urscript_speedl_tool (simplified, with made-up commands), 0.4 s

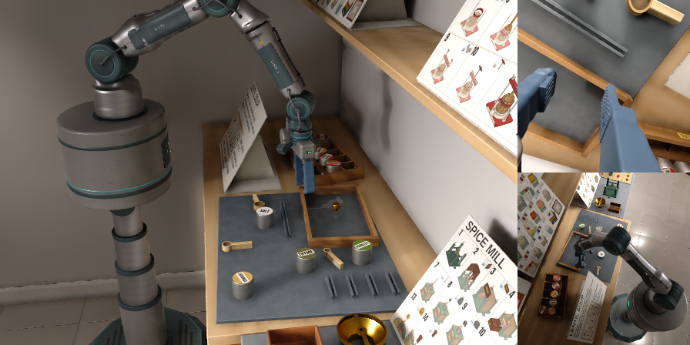R 104 759 1498, 0 100 1, -29 -1 96, 62. Base. Camera 847, -2 43 90, 100 4 0

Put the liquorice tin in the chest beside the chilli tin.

speedl(in_tool([0.174, -0.214, 0.004, 0.01, 0.01, -0.30]), a=5)
rq_move(80)
set_base([0.000, 0.000, 0.000])
